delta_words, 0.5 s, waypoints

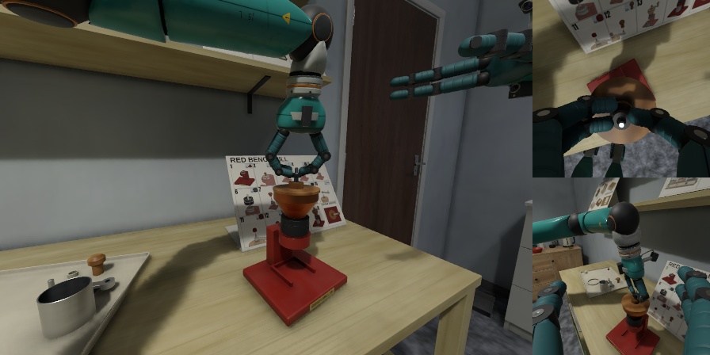R 228 -112 268, -98 7 20, 19 -6 98, 126, tips 0 -75 146, 12 74 147, -12 74 147. L 58 46 361, -4 97 23, 100 2 8, 12, tips 0 16 129, 12 -12 130, -12 -15 130. Base. Camera 274, 0 14 99, 100 0 0

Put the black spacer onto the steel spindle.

R right 0 L down 12 tipaway 0 close 3t500498499i500500500m500503499
